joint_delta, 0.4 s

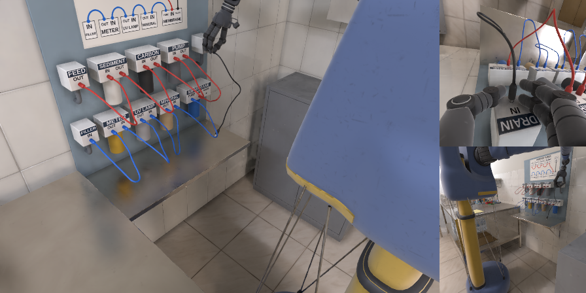R joints 99 45 -98 84 -69 17 33, 922 -283 1218, 14 35 -93, -17 93 32, 22, tips 0 -23 177, 15 21 178, -15 22 178. Torso joints 896. Base. Camera -124 678 1644, 58 -58 -57, -69 -73 4

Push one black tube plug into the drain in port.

R497531504552539463545502t500499500i500501500m500501500 T499 B500500499
